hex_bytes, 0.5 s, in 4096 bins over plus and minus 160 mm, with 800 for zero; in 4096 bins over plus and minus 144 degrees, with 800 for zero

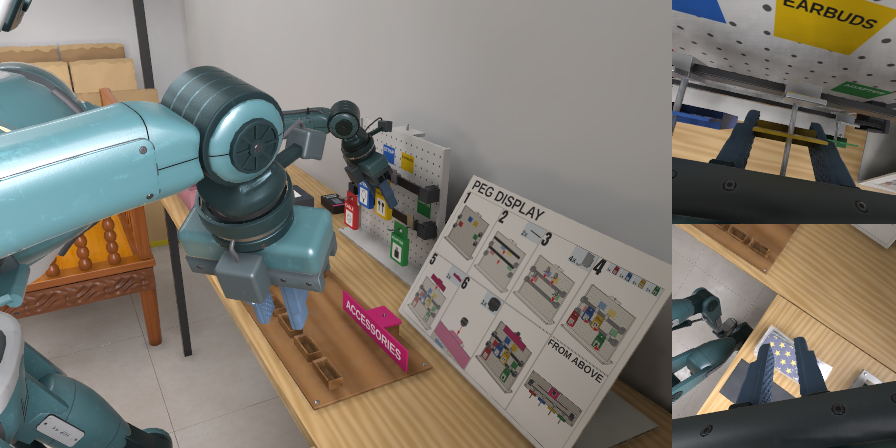R -50 266 423, 10 91 40, 96 1 -28, 22. L 106 414 1118, 43 88 22, 46 0 -89, 49. Base. Camera 574, 0 39 92, 100 0 0

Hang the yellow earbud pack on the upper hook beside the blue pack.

800800800800800800CC78038017FF8008008006A9800800800
